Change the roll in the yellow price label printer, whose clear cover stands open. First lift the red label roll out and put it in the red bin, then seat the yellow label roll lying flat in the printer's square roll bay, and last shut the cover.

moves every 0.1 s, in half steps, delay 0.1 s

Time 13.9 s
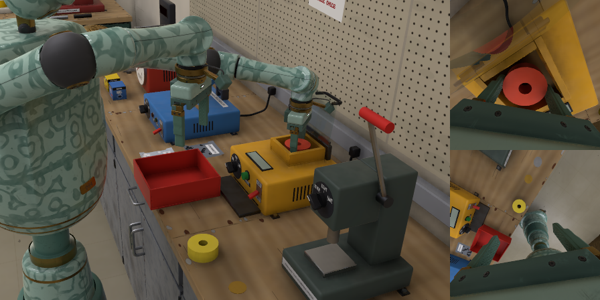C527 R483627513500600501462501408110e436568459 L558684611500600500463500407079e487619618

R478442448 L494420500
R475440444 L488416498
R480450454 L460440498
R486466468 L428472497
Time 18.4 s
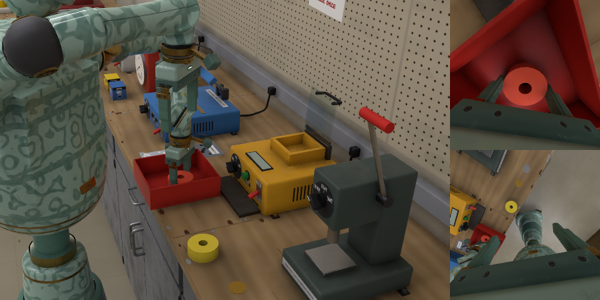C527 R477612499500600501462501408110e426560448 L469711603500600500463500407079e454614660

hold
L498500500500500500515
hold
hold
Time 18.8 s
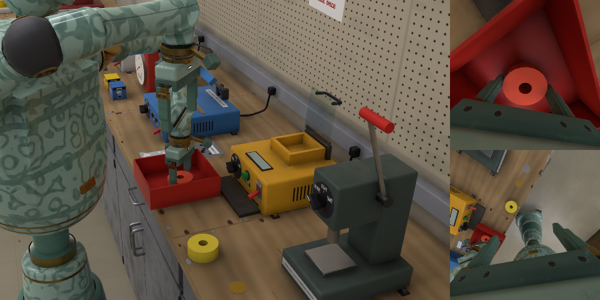C527 R477612499500600501462501408110e426559448 L469711603500600500462500407094e454614660

hold
L500488498
L502462496
L502434492502500500500
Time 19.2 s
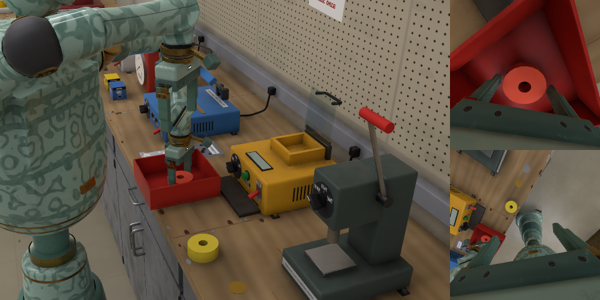C527 R477612499500600501462501408110e426559448 L469709603500600500462500407094e453614660

L504412486
L506410470502500502500
L513436440
L521464412502502502516
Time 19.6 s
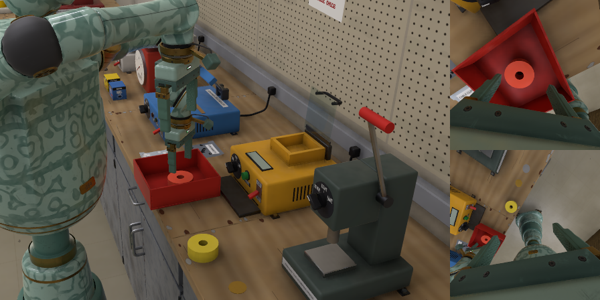C527 R477612499500600501462501408110e426559448 L470692598500600500463500407094e452608662

L525488398
L527498392
L525500394
L525500394
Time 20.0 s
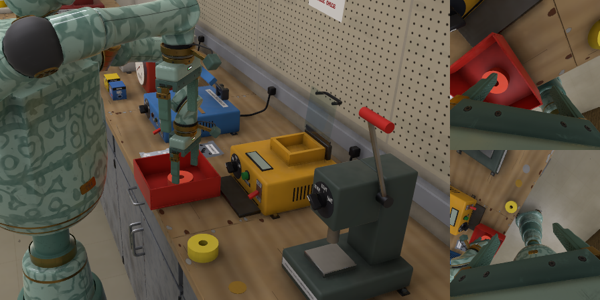C527 R477612499500600501462501408110e426559449 L476690576499600501463501407110e467620648

L523500394
L523502394
L525502394
L525502394
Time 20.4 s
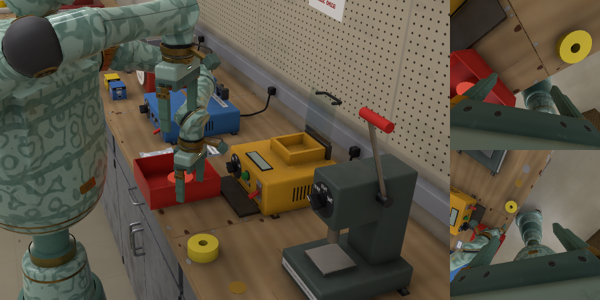C527 R477612499500600501462501408110e426559449 L481690553499600501463501407110e480628626

L525502394
L523510398
L521526404
L517536422
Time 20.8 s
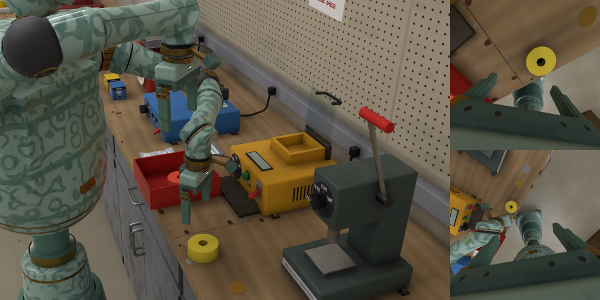C527 R477612499500600501462501408110e426559449 L487692530499600501463501407110e486631604

L514536448
L508526472
L502514490
L500504500
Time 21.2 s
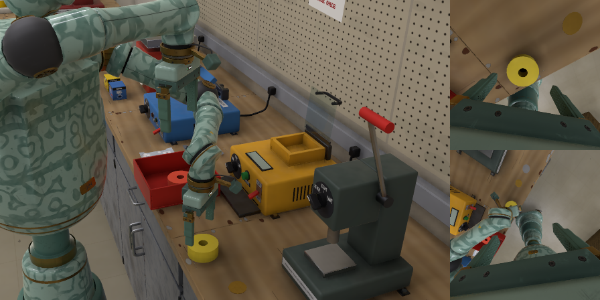C527 R477612499500600501462501408110e426559448 L489699520499600501463501407110e485635591

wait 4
L500500502
hold
hold
L508520506500500498500
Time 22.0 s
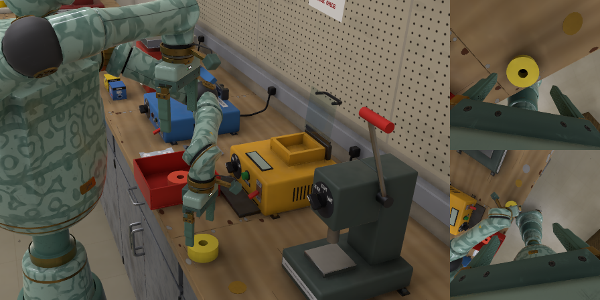C527 R477612499500600501462501408110e426559448 L489699521499600501463500407110e485636591

L514538512498500498500
L510548510
L504550504
L500544498
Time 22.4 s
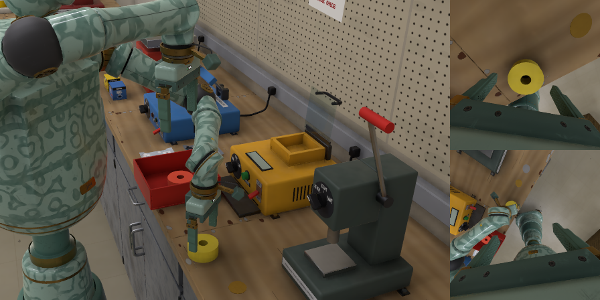C527 R477612499500600501462501408110e426559448 L491706522500600500463500407110e483639592

L498532498
L498516500
L500504500
L500500500
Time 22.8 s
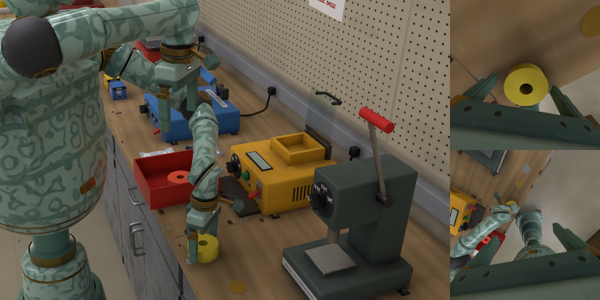C527 R477612499500600501462501408110e426559448 L491713522500600500462500407110e481643591

L500500500500500500460
L498500500500500500460
L498498500500500500468
hold
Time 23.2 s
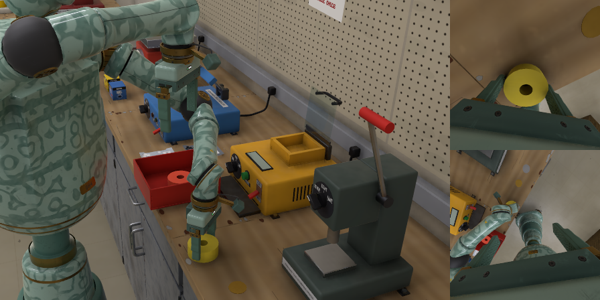C527 R477612499500600501462501408110e426559448 L491713522500600500462500407074e481643591

hold
hold
hold
hold
hold
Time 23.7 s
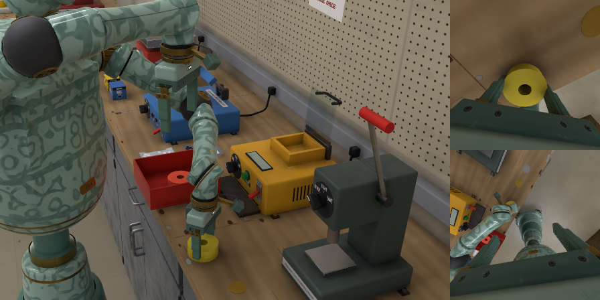C527 R477612499500600501462501408110e426559448 L491713522500600500462500407073e481643591

hold
L500472502
L502444504
L510420514
L518408528
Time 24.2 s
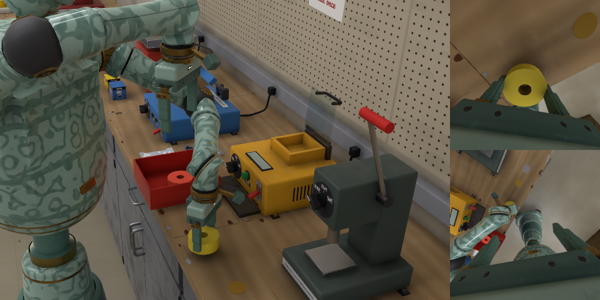C527 R477612499500600501462501408110e426559448 L492706523500600500462500407073e483640593

L526406540
L532410548
L539420556502500500500
L545426564
